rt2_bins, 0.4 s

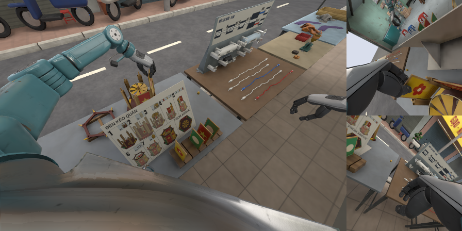R 520 -430 238, 3 -1 -100, 81 59 2, 21, tips 15 29 124, 24 65 125, 6 65 125. L 593 286 249, 22 2 -97, -23 97 -3, 0, tips 15 -38 125, 24 -54 126, 6 -53 125. Base. Head 15 56. Camera 108 18 647, 54 15 -83, 26 -97 0

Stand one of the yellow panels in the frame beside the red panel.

0 128 128 128 128 128 128 196 128 128 128 128 128 128 128 128 128 128 128 86 128 128 128 254 128 128 128 128 128 128 128 128 128 128 128 128 128 128
